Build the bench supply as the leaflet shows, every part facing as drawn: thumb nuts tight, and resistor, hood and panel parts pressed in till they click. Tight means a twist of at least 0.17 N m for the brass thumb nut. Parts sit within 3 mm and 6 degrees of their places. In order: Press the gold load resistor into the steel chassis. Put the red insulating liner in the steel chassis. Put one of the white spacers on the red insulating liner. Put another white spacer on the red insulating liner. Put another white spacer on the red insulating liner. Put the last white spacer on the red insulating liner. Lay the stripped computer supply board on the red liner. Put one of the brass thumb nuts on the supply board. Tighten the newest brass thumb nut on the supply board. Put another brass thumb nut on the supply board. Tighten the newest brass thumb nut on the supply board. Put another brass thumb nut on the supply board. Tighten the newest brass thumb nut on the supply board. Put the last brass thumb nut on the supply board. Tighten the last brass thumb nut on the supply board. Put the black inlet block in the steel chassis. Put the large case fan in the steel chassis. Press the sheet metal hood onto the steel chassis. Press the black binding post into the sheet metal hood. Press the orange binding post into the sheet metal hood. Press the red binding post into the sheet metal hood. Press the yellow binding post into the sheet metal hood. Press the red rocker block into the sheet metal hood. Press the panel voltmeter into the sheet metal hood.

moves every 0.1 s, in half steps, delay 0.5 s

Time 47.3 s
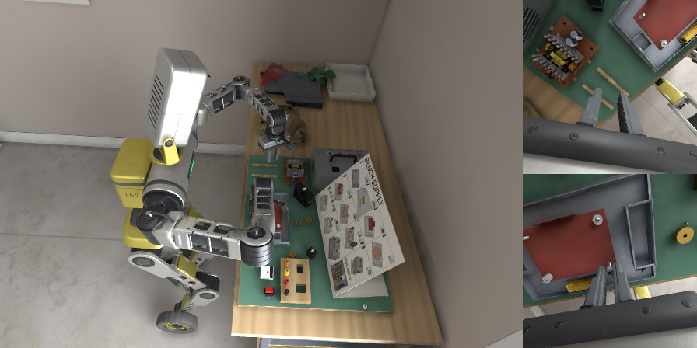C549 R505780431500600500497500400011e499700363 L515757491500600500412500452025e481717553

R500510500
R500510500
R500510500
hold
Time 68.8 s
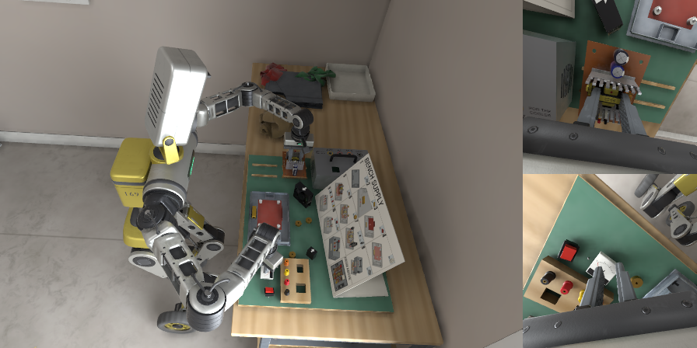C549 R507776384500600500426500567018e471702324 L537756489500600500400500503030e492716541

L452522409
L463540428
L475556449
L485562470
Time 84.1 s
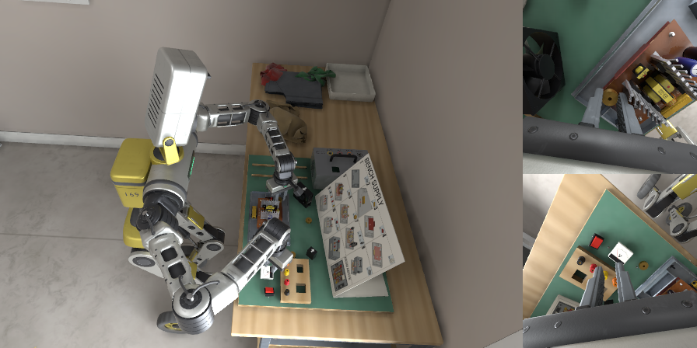C549 R512757376500600500426500567018e465697322 L524780458500600500406500466022e499726526

L500500500500604500510e502488500
L500500500500522500506
L502500500500432500500
L500500500500388500500
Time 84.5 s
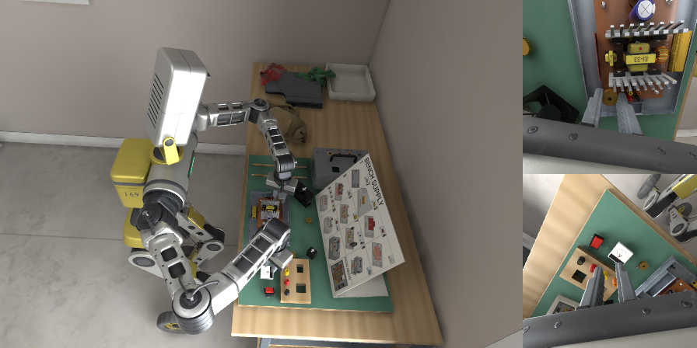C549 R512757376500600500426500567018e465697322 L524780458500600500414500552022e500724526

L500500500500380500500
L500500500500380500500e498506502
L500500500500378500500
L500500500500378500500
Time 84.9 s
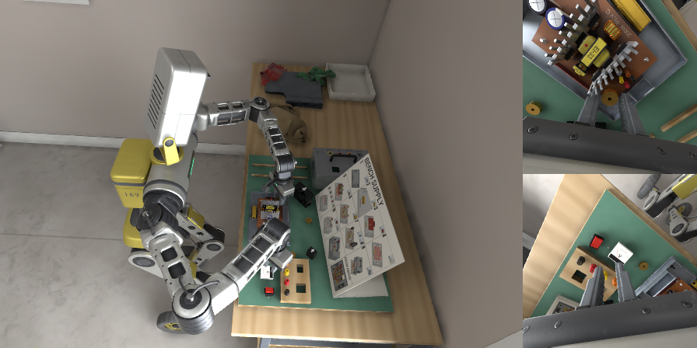C549 R512757376500600500426500567018e465698322 L524780458500600500441500581028e500723526

L500502500500396500489
L500500500500476500500
L500500500500562500500e502490500
L500500500500602500500
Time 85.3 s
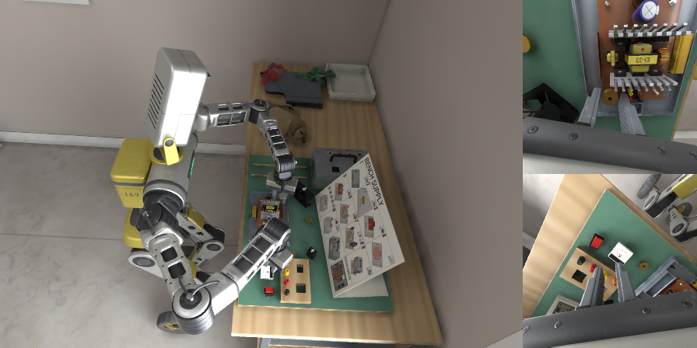C549 R512757376500600500426500567018e465697322 L524780458500600500400500506028e499725526

L500500500500610500500
L500500500500612500493
L500500500500612500504e502488500
L500500500500612500500
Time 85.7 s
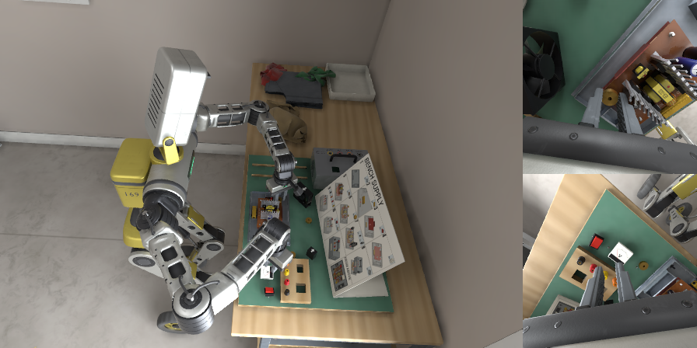C549 R512757376500600500426500567018e465697322 L524780458500600500407500464023e499726526

L500500500500604500500
L500500500500566500500
hold
hold
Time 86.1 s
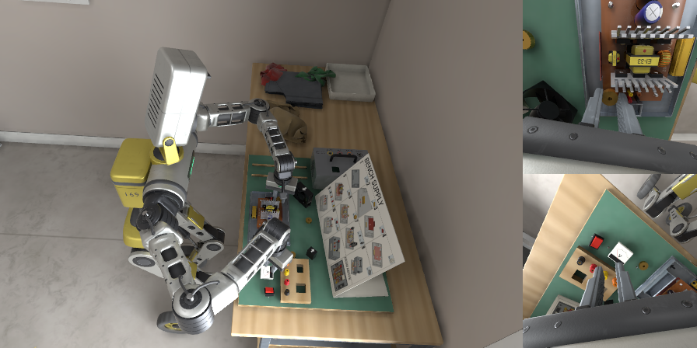C549 R512757376500600500426500567018e465697322 L524780458500600500410500544022e500724526

hold
hold
hold
L500500500500454500510
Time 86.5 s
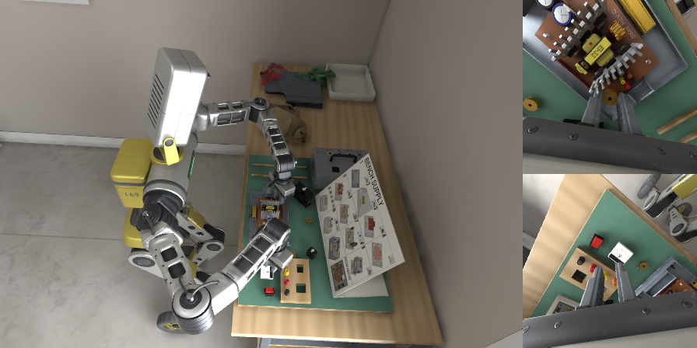C549 R512757376500600500426500567018e465697322 L524781458500600500451500587022e500723526

L500500500500408500506e500502498
L500500500500390500500
L500500500500390500500
L500500500500390500500
L500500500500388500500e500504498
L500500500500388500500
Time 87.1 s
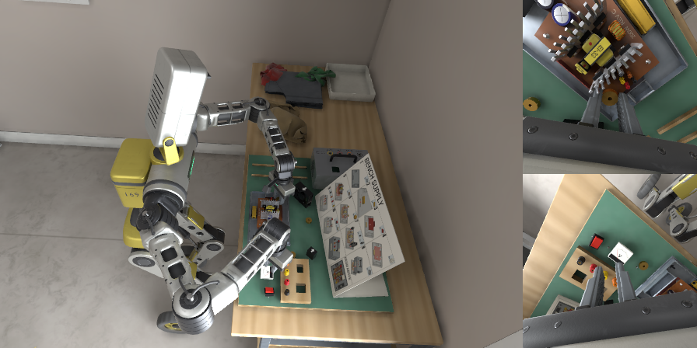C549 R512757376500600500426500567018e465697322 L524780458500600500432500574032e500724526

L500500500500404500489
L500500500500484500500
L500500500500570500500
L500500500500612500500
